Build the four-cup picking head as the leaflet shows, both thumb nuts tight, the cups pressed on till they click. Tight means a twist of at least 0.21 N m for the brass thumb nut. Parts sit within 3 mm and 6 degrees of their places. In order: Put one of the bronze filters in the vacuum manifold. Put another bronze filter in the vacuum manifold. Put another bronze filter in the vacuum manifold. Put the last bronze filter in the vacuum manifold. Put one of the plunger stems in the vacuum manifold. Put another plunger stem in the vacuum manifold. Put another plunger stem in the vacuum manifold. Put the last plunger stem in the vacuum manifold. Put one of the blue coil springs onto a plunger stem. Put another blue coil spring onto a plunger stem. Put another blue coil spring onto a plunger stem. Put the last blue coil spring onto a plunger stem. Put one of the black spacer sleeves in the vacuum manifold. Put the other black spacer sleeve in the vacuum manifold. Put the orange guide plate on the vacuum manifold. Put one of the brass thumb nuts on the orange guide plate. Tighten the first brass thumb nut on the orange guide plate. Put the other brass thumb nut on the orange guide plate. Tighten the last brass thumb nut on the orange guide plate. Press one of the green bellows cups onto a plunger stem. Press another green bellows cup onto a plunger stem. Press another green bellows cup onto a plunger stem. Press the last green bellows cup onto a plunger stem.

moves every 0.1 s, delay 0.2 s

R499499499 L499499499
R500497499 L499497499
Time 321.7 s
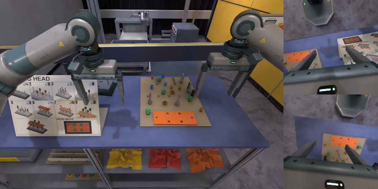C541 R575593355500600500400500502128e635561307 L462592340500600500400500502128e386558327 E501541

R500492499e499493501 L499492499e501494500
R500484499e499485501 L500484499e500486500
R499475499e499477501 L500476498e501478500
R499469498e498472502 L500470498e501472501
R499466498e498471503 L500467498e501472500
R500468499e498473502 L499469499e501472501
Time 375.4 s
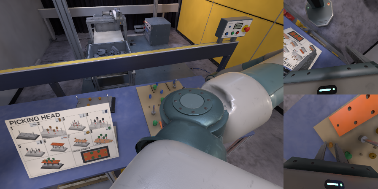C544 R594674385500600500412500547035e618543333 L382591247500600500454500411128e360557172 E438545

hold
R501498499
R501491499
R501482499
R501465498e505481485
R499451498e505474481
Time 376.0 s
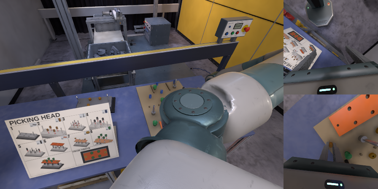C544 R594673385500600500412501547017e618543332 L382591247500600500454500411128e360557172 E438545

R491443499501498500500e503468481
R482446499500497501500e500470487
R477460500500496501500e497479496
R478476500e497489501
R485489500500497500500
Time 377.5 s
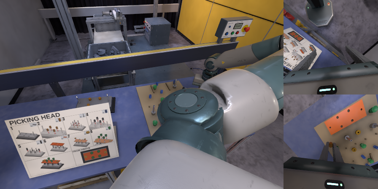C544 R584649385500600500409500541017e618529328 L382591247500600500454500411128e360557172 E438545

R434499503500490500500e481511538
R432499503500489501500e478511540
R431499503500489501500e475515542
R431499502500489501500e472517543
R431498503500489501500e470520543
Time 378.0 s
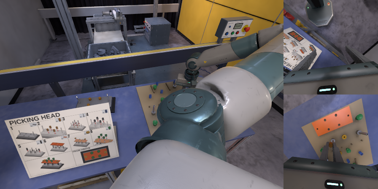C544 R563648387501600500405501531017e611531341 L382591247500600500454500411128e360557172 E438545

R431498503501489501500e465521544
R431499503501489501500e463522543
R431499502501489500500e459525543
R431499502500489500500
R431498503500489501500
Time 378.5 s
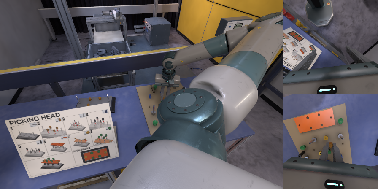C544 R530649389500600500401500513017e598539359 L382591247500600500454500411128e360557172 E438545

R431498503500489501500
R431499503501489501500
R431499503501489500500
R431499503501489500500
R431498503500489500500
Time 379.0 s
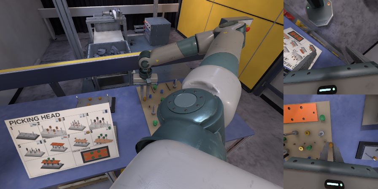C544 R501648390500600500400500497017e579550376 L382591246500600500454500411128e360557172 E438545

R431498503500489501500
R431499503500489501500e435519520
R431499503501489501500
R431498503501489500500
R431498503501489500500
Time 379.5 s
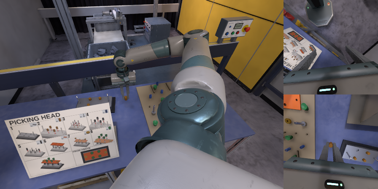C544 R474648392500600499402500482017e554560387 L383591246500600500454500411128e360557172 E438545

R431500503501490500500
R433506502501490501500
R437513502501490501500
R451525502501492501500
R466534501501495501500
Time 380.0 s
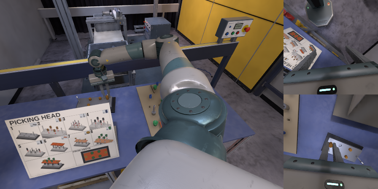C544 R442649394501600499406500465017e526566390 L383591246500600500454500411128e361557172 E438545

R483533500501497501500
R494526499
R500514499
hold
hold
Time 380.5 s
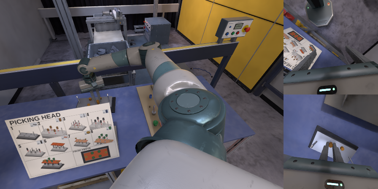C544 R427661395500600500409500458017e511573389 L383591246500600500454500411128e361557172 E438545

hold
hold
hold
R501498499
hold
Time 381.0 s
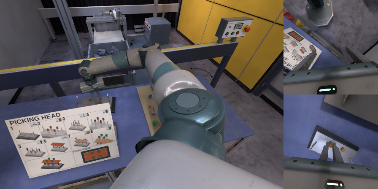C544 R428663395500600500409500458017e511574388 L383591246500600500454500411128e361557172 E438545

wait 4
R500498499
hold
hold
R500501499
R501504499
R501506499
R501507499
R500507498
R500507498
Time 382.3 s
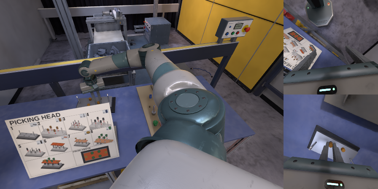C544 R428664395500600500409500457017e510575388 L383591246500600500454500411128e361557172 E438545

R500506498
R501505499
hold
hold
hold
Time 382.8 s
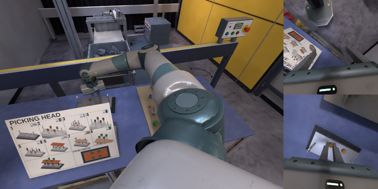C544 R427668395500600500409500458017e510576388 L383591246500600500454500411128e361557172 E438545

R500499499500500499518
hold
hold
hold
R501497499
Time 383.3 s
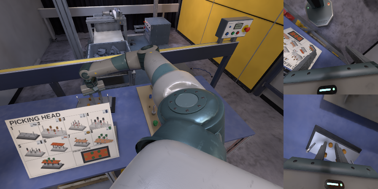C544 R427668395500600500409500457035e509577388 L383591246500600500454500411128e361557172 E438545

R501490498
R501481499
R501464498
R505451498
R518446496e521475506
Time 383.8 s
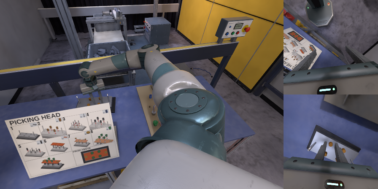C544 R428666395501600500409500457035e510576388 L383591246500600500454500411128e361557172 E438545

R536452495500500500500e536475507
R553467492e550478505
R564481491500500500509
R569491490
R571496489
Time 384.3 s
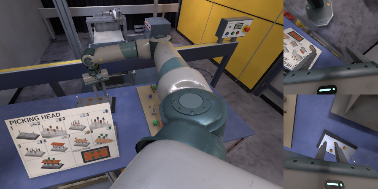C544 R440646394500600501409500457035e522566391 L383591246500600500454500411128e361557172 E438545

R571498489
R571499489
R571498489
R572498489
R571498489
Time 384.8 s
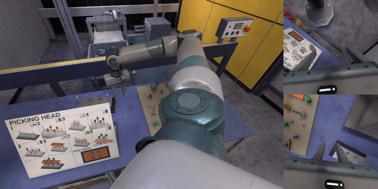C544 R466645390499600501409500457044e550560388 L383591246500600500454500411128e360557172 E438545

R571499489
R571499489
R570500489e554478466
R567505490
R560512490
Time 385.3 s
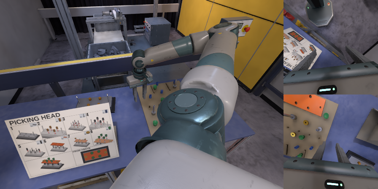C544 R499645386500600501410500457044e577550377 L382591246500600500454500411128e360557172 E438545

R543517493
R524518496
R509513498
hold
hold
